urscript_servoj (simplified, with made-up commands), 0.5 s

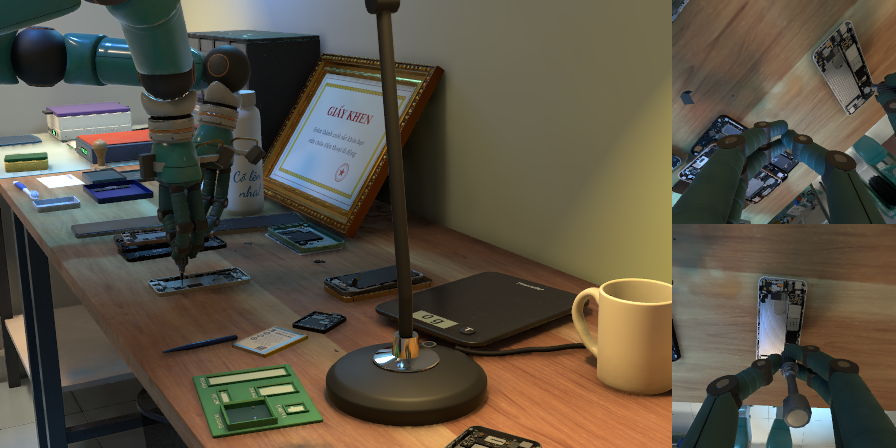R joints 130 49 -111 98 106 -61 152, 513 -83 58, 1 0 -100, 11 -99 0, 3, tips 0 -9 145, 12 9 146, -12 13 145. L joints 108 31 -73 51 -78 94 -95, 580 46 55, -29 -12 -95, -70 -65 29, 0, tips 0 6 145, 12 -4 146, -12 -3 146. Torso joints 382. Base. Camera 172 -1256 391, 43 87 -25, 90 -45 -2
right: servoj([2.2729, 0.8487, -1.9335, 1.7075, 1.8530, -1.0645, 2.6561])
right: rq_move(249)
right: set_thumb([0.000, -0.009, 0.145])
right: set_index([0.012, 0.009, 0.146])
right: set_middle([-0.012, 0.013, 0.145])
left: servoj([1.8802, 0.5440, -1.2770, 0.8863, -1.3575, 1.6375, -1.6612])
left: rq_move(255)
left: set_thumb([0.000, 0.006, 0.145])
left: set_index([0.012, -0.004, 0.146])
left: set_middle([-0.012, -0.003, 0.146])
set_torso([0.382])
set_base([0.000, 0.000, 0.0000])

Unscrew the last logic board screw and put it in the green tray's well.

right: servoj([2.2740, 0.8512, -1.9322, 1.7096, 1.8541, -1.0670, 2.6555])
right: rq_move(255)
right: set_thumb([0.000, 0.005, 0.138])
right: set_index([0.012, 0.005, 0.145])
right: set_middle([-0.012, -0.005, 0.137])
left: set_thumb([0.000, 0.004, 0.144])
left: set_index([0.012, -0.002, 0.145])
left: set_middle([-0.012, -0.002, 0.146])
